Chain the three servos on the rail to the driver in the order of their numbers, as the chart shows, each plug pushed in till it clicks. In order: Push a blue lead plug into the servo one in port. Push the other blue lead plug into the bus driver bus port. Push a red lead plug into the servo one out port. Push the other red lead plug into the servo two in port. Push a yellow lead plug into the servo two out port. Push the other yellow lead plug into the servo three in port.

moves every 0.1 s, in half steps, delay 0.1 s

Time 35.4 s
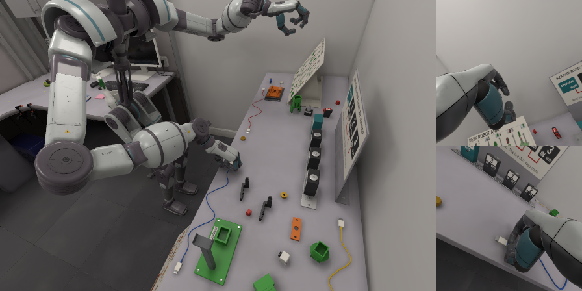C542 R494680407502600500591498459000t524547633i528566635m509555587e392589338 L587572513556582486421557520007t524462633i527422635m508446593e489588623

R500494500
R500484500
R502460503m500500499
R505436508m500500497
R509416511e512470490
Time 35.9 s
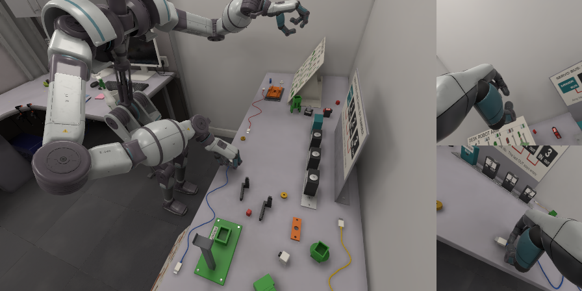C542 R494675407502600500591498459000t524547633i528566635m509555586e392588338 L587572513556582486421557520007t524462633i527422635m508446593e489588623

R510408515m500500497e517466489
R511404517e521466492
R513406520e525470494
R517412527498502501500m500500501e538478500
R526418538498504501500m500500502e557488509
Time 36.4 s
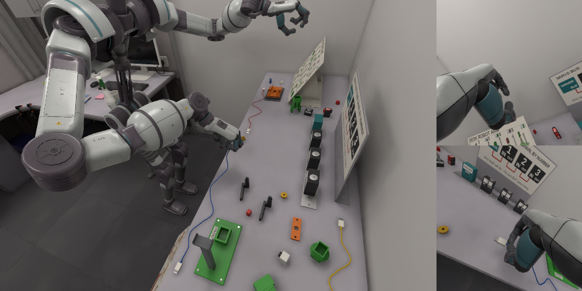C542 R497653411502600499591498459000t524547633i528566635m509555582e395580335 L587572513556582486421557520007t524462633i527422635m508446593e489588623

R543434560501508502500e586504524
R555456579501510502500m500500502e612520543
R565476591501512502500e626532560
R567492595499514503500e626538572
R566498598501514502500m500500501e622538581
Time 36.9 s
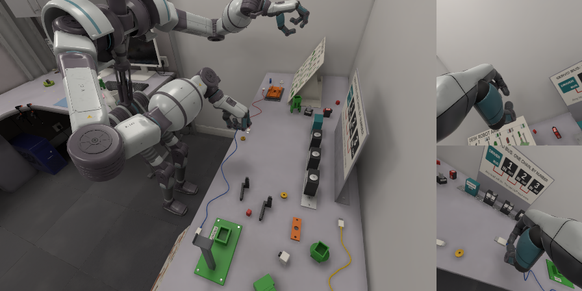C542 R508640428501600500588499452000t524547633i528566635m509554585e417582343 L587573513556582487421557520007t524462633i527422635m508446593e489588622

R565500599500514500500e617534587
R566500598500514500500e610530591
R568500597500514500500e601526597
R565502596500514500500e594522599
R565500596500514500500e587518601
